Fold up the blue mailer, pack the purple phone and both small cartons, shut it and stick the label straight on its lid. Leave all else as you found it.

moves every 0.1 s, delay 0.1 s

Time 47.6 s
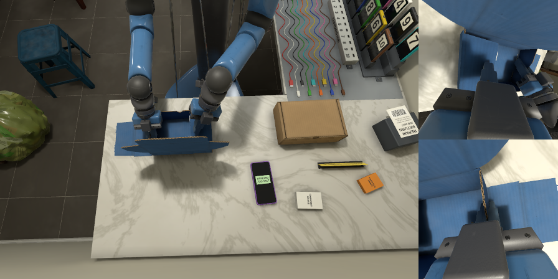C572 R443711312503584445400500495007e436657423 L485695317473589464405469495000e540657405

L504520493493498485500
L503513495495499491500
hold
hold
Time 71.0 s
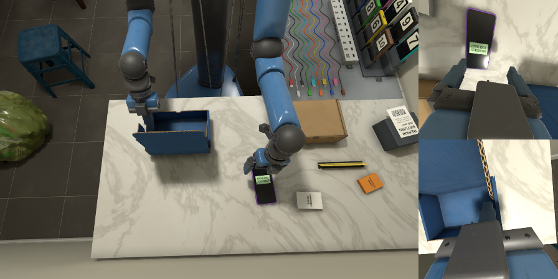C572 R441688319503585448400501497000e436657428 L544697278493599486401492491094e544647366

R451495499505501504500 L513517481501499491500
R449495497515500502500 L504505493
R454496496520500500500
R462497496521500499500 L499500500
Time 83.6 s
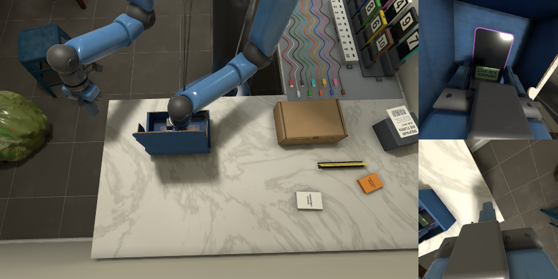C572 R396685331493597475404500528000e439654411 L468711321486599499496500600088e538657372

hold
hold
L501487500
L501463499
L505449506
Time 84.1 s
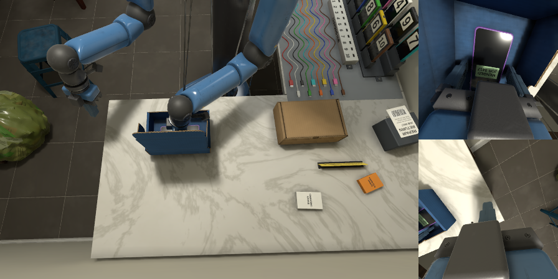C572 R396685331493597475404500528000e439654411 L468709321486599499496500600088e538657372

L511451520500501501500
L521462532
L531476538500501501500
L541489534
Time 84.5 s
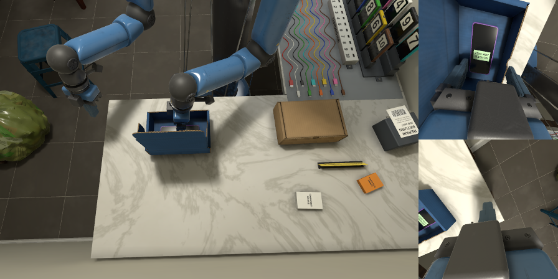C572 R396685331493597475404501528000e439654411 L475688330485599499497501600088e546657378

L550499524501501501500
L555506509501501501500
L556509496501501501500
L552510484500501501500
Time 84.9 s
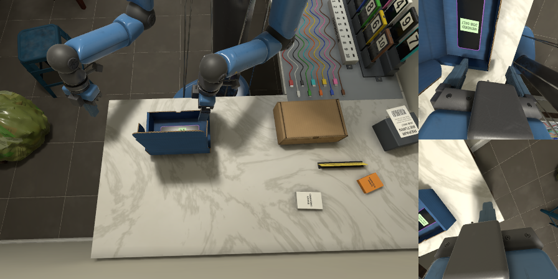C572 R396685331493597475404500528000e439654411 L494687338483599500498500600088e559655391

L547512472500501501500
L544513464500501501500
L543513461499501501500
L541512459499501501500
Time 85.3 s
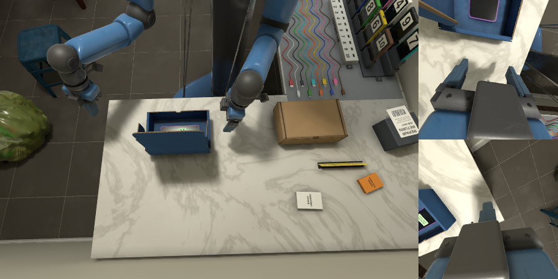C572 R396685332493597475404501528000e439654411 L518693325480598501500499600088e549654399

L542511459
L542510458500501501500
L541510457
L541509457500501501500
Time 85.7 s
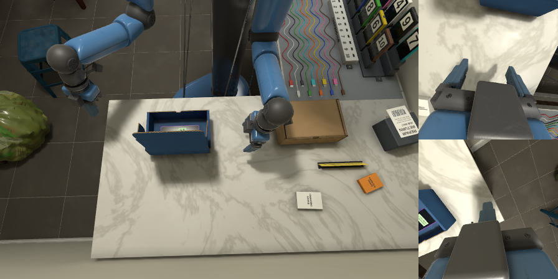C572 R396685331493597475404500528000e439654411 L534697310477597501501500600088e543656388

L540508457
L540507457499500501500
L541507457499501501500
L542504457
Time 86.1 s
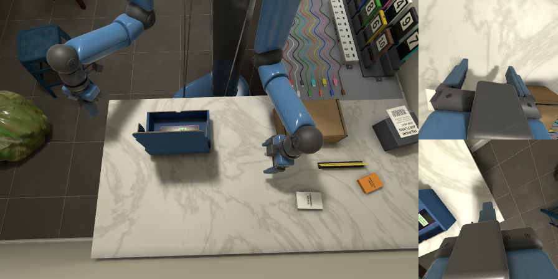C572 R396685331493597475404500528000e439654411 L551701291475597501502500600088e546657367

L542501457500501500500
L542498458
L543496459499500501500
L540495462
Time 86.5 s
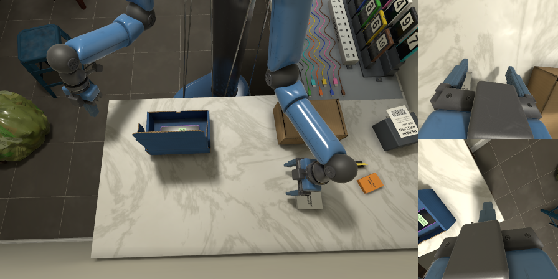C572 R396685331493597475404500528000e439654411 L570702273474596502503499600088e556651346

L535495467
L524496477500501500500
L511497490
hold
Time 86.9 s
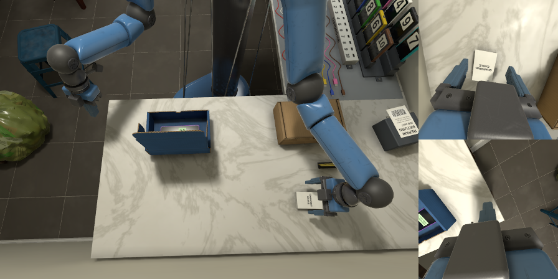C572 R396685331493597475404500528000e439654411 L585701259472596502504500600088e566641330

hold
hold
hold
L500510500500499500500
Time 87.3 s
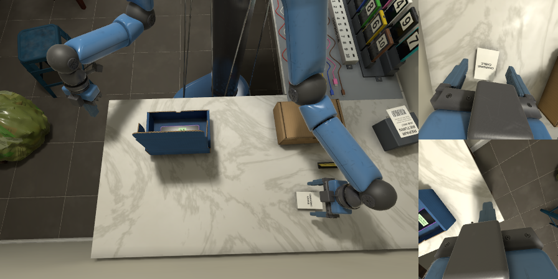C572 R396685331493597475404500528000e439654411 L585700258472596501504500600088e567641330

L499519499
L499519499
L500516500
L500514501
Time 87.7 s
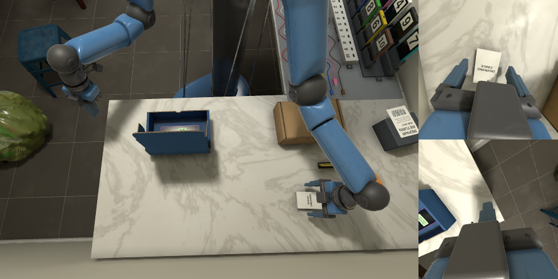C572 R396685331493597475404500528000e439654411 L585707258472596501503500600088e567640329

L500512500
L500506500
hold
hold
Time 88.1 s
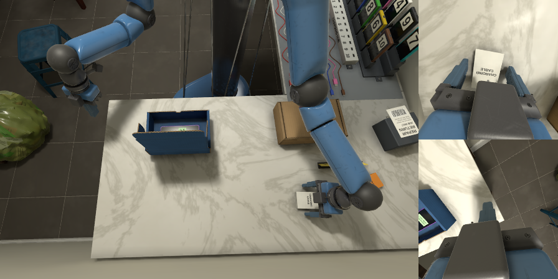C572 R396685331493597475404500528000e439654411 L585712258472596501503500600088e567640328

L500500500500500500496
hold
hold
L500499500500500500496
hold
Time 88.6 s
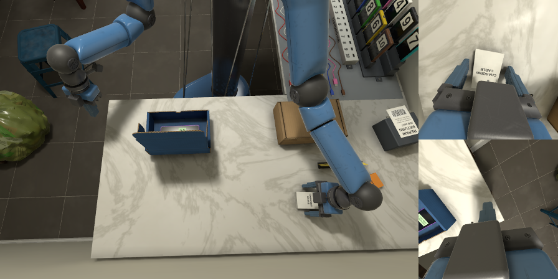C572 R396685331493597475404500528000e439654411 L585712258472596501503500600084e567640328

L500500501500500500496
hold
L500500500500500500496
hold
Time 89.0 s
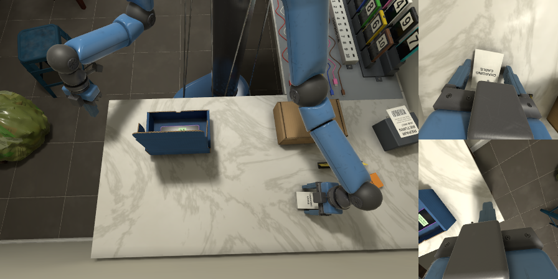C572 R396685331493597475404500528000e439654411 L585712258472596501503500600076e567640328

L500499500500500500496
hold
L500500500500500500496
hold
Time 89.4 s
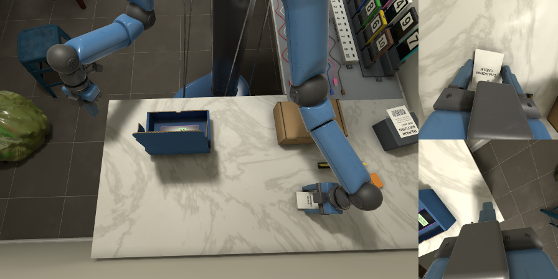C572 R396685331493597475404500528000e439654411 L585712258472596501503500600064e567640328

L500500500500500500496
hold
L500499500500500500496
hold
